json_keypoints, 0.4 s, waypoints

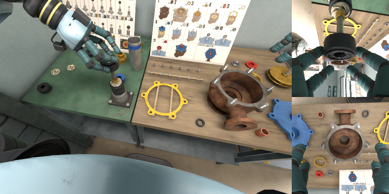R 402 -299 1120, 0 0 -100, 0 100 0, 112, tips 19 -66 131, 19 66 131, -19 66 131, -19 -66 131. L 375 172 1056, 11 -64 -76, 98 18 0, 49, tips 18 31 131, 19 -33 131, -19 -19 129, -19 19 129. Base. Camera 120 14 1290, 52 11 -85, 21 -98 0
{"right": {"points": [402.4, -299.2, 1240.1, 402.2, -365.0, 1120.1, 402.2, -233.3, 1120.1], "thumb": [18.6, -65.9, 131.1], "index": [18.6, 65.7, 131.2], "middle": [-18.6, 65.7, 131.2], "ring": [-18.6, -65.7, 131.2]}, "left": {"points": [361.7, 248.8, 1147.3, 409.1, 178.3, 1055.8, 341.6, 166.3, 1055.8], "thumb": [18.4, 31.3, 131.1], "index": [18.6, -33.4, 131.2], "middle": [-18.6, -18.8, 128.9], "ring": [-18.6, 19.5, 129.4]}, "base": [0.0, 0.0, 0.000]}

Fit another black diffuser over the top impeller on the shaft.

{"right": {"points": [402.6, -299.4, 1240.0, 402.3, -365.2, 1120.0, 402.3, -233.5, 1120.1]}, "left": {"points": [362.3, 248.4, 1108.6, 402.1, 177.3, 1016.4, 349.0, 167.9, 1016.6], "thumb": [18.4, 23.1, 130.0], "index": [18.6, -19.7, 129.2], "middle": [-18.6, -18.7, 128.8], "ring": [-18.6, 19.4, 129.4]}, "base": [-0.1, -0.1, 0.000]}
